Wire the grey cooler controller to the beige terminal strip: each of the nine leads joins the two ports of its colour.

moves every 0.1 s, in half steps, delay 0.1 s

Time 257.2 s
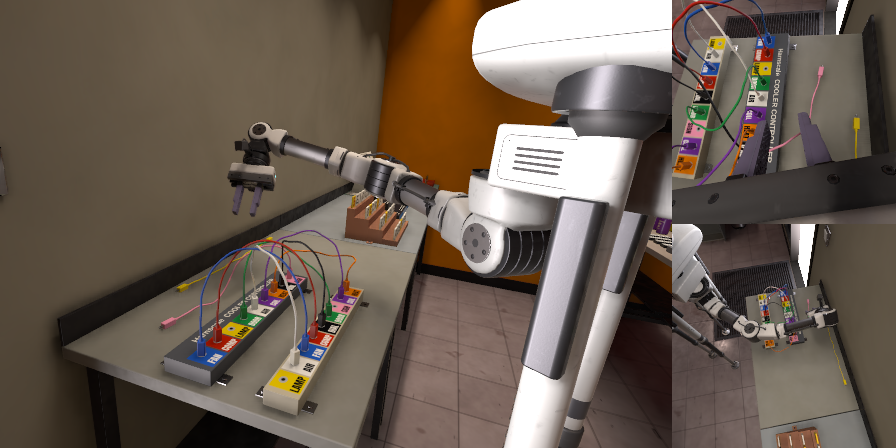C515 R444557463495576435400499507032e530528467

B468532500
B464536499
B463536499
R499500501 B466533499
B473526500
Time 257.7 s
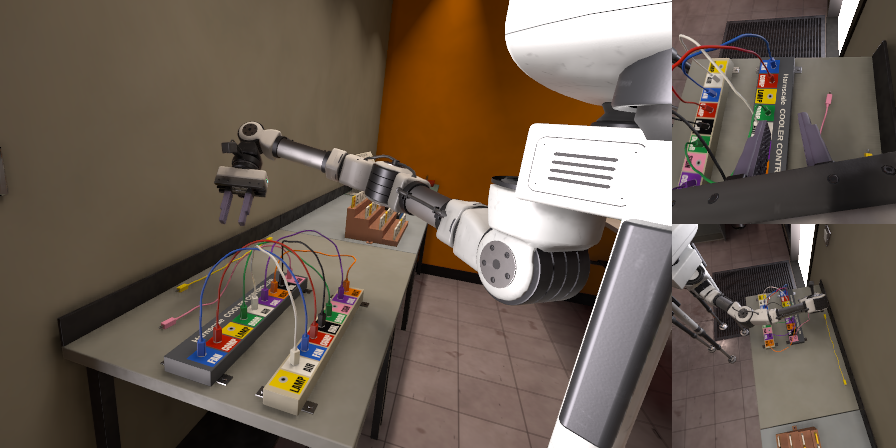C515 R443557440495576436400499507032e529528446

B483517500
B493507500
hold
hold
hold
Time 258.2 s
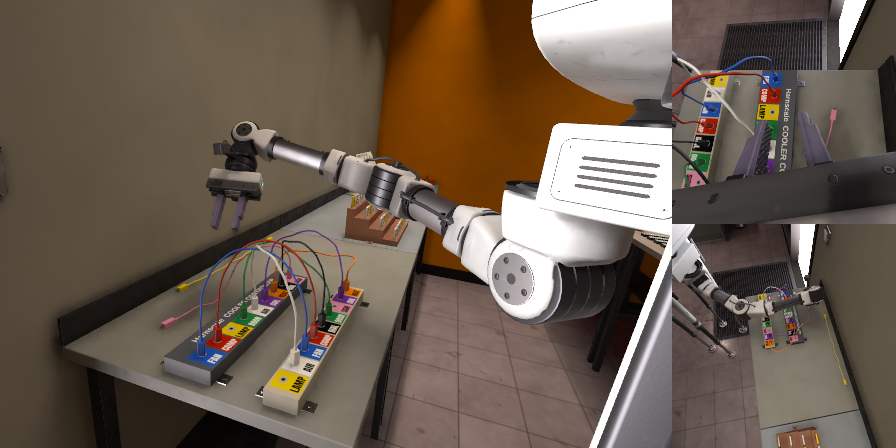C515 R442557431495576436400499507032e528528435

hold
hold
hold
R500482500499510493500
R499466499497520486500
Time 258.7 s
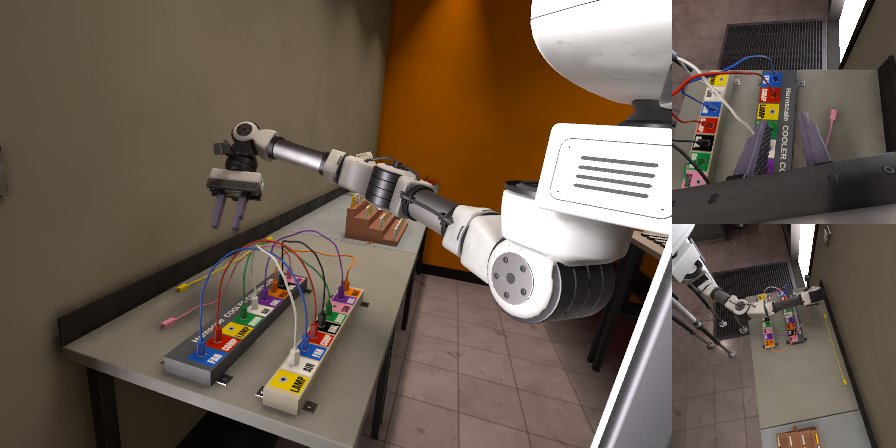C515 R442557431495576435400500507032e528528435

R493468498498526480500
R489486497498530477500
R485504495498532477500
R483512497496532476500
R480512497496532476500e490496493
